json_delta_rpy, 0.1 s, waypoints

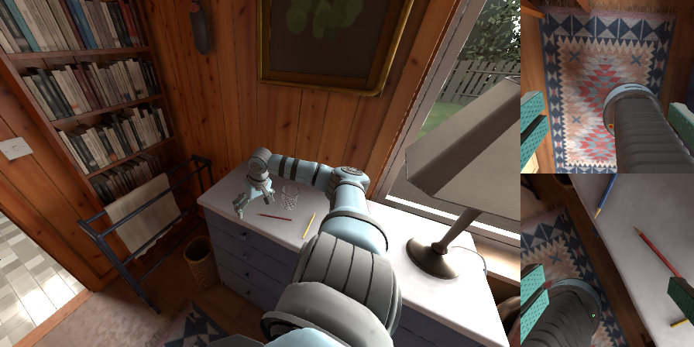R 347 -512 137, 17 -8 -98, -45 -89 0, 120. L 552 212 165, 0 0 -100, 0 -100 0, 120. Camera 65 -76 664, 41 -70 -58, -86 -51 0

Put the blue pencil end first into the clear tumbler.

{"right": {"position": {"x": 39.3, "y": -16.3, "z": -12.1}, "rotation": {"roll": -0.4, "pitch": -0.3, "yaw": -9.1}, "grip": 0.67}, "left": {"position": {"x": -0.1, "y": 0.2, "z": 0.0}}}
